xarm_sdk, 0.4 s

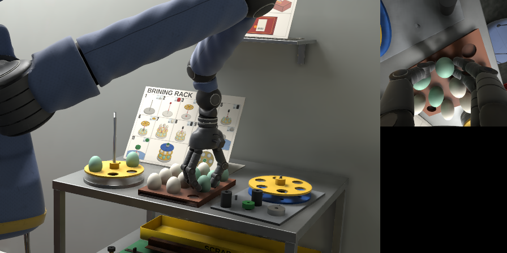R 711 -52 846, 0 0 -100, -99 11 0, 39, tips 0 -31 177, 15 31 178, -15 31 178. Base. Camera -305 -1405 1358, 56 80 -20, 82 -57 4
arm.set_servo_cartesian([710.8, -52.4, 845.8, -179.8, 0.2, -96.1])
arm.set_gripper_position(219)
arm.move_thumb(0.0, -30.7, 177.1)
arm.move_index(15.2, 30.6, 178.0)
arm.move_middle(-15.2, 31.5, 178.1)
base.move(0.0, 0.0, 0.0)

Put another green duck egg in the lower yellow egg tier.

arm.set_servo_cartesian([708.5, -47.5, 875.7, -180.0, -0.1, -95.5])
arm.set_gripper_position(125)
arm.move_thumb(0.0, -24.3, 174.6)
arm.move_index(15.2, 25.0, 177.1)
arm.move_middle(-15.2, 25.8, 177.0)
base.move(0.0, -0.1, 0.0)
